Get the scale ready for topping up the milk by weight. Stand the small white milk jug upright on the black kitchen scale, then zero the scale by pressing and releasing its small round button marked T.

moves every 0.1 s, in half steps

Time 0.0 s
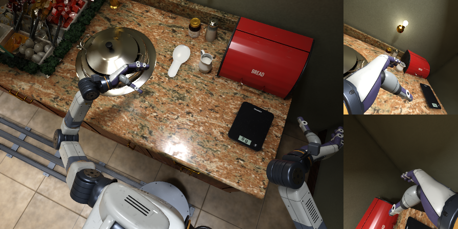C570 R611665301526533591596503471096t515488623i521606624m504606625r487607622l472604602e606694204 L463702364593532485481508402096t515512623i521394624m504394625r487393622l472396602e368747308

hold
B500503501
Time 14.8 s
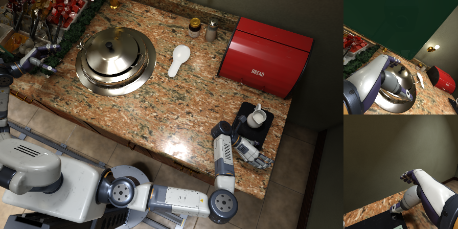C570 R596748295579561501532461414090t515494624i521600626m504600625r488600622l472599605e538705240 L364702389594532504502508400096t515512623i521394624m504394625r487393622l472396602e282747315

R498516500
R498530500
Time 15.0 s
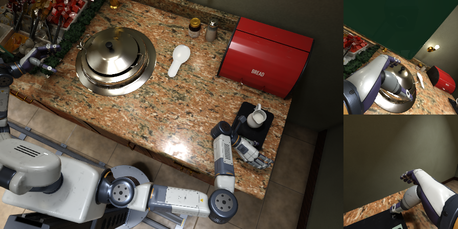C570 R596750295579561501532461414090t515494624i521600626m504600625r488600622l472599605e538705240 L364702389595532504502508400096t515512623i521394624m504394625r487393622l472396602e282747315

R500536500
R500530500
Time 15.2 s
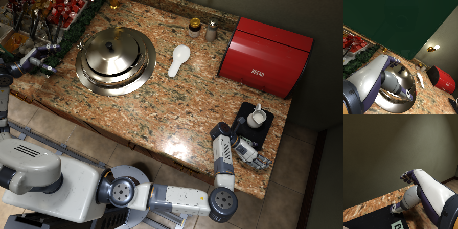C570 R596753295579561501532461414090t515494624i521600626m504600625r488600622l472599605e538705242 L364702389594532504502508400096t515512623i521394624m504394625r487393622l472396602e282747315

R500524500
R500516500
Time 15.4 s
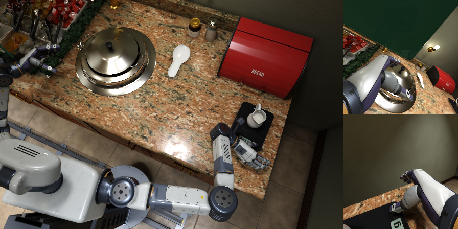C570 R595755295579561502532461413089t518496625i521600626m504600625r488600622l472599605e538706242 L364702389595532504502508400096t515512623i521394624m504394625r487393622l472396602e282747315

R502512500
R504510500t496498500
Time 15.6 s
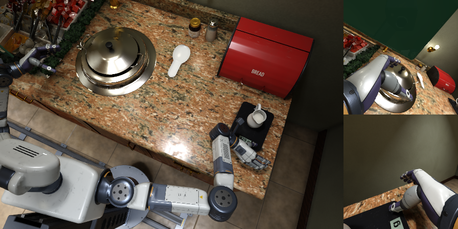C570 R595755295579561502532462413088t519497625i521600626m504600625r488600622l472599605e538706243 L363702389595532504502508400096t515512623i521394624m504394625r487393622l472396602e282747315

R504510500t495497499
Rt493496499
Rt492496498
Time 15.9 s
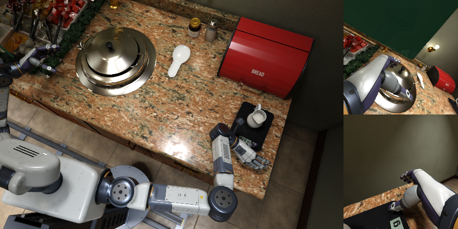C570 R595755295579561502532462413088t519497625i521600626m504600625r488600622l472599605e538706242 L364702389595532504502508400096t515512623i521394624m504394625r487393622l472396602e282747315

Rt491495498
hold
Rt490495498
Rt489494498
Rt488494498
Re498506504
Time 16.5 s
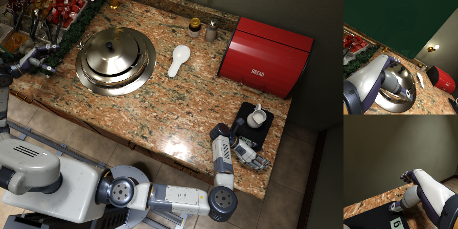C570 R595755295579561502532462413089t519496625i521600626m504600625r488600622l472599605e538706242 L364702389595532504502508400096t515512623i521394624m504394625r487393622l472396602e282747315

Rt487494497
R502510500494500502500t487493497
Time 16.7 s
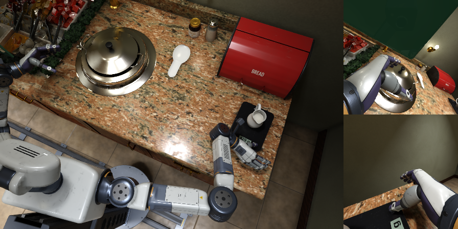C570 R595755295579561502531463413089t518496625i521600626m504600625r488600622l472599605e538706242 L364702389595532504502508400096t515512623i521394624m504394625r487393622l472396602e282747315

Rt486493496e498500506
Rt485493496e498500506
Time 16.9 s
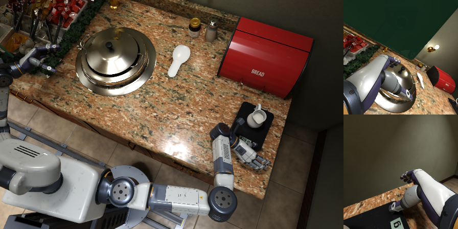C570 R595755295579561502531462413089t518496625i521600626m504600625r488600622l472599605e538706242 L364702389595532504502508400096t515512623i521394624m504394625r487393622l472396602e282747315

Rt485492496e498502506
R502510500t485493496e498502504
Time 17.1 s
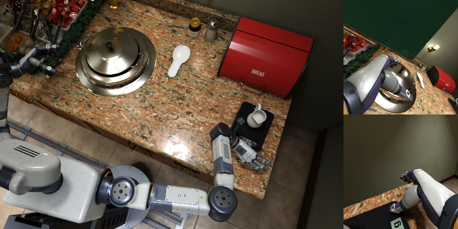C570 R595755295579561502531463413089t518495624i521600626m504600625r488600622l472599605e538706242 L364702389595532504502508400096t515512623i521394624m504394625r487393622l472396602e282747315

Rt484492496e498504504
Re498502504
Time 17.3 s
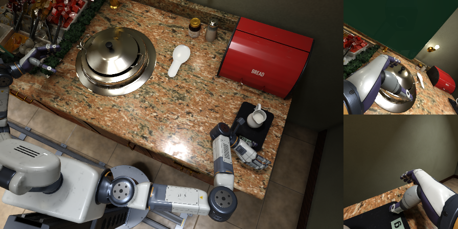C570 R595755295579561502531463413090t517495624i521600626m504600625r488600622l472599605e538706242 L364702389595532504502508400096t515512623i521394624m504394625r487393622l472396602e282747315

Rt484492496e498502504
Rt483492496e498502504
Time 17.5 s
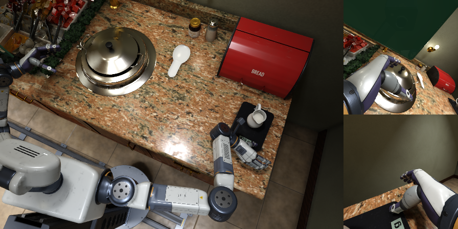C570 R595755295579561502531463413090t517495624i521600626m504600625r488600622l472599605e538706242 L364701389595532504502508400096t515512623i521394624m504394625r487393622l472396602e282747315

Re498504504
Re498504504
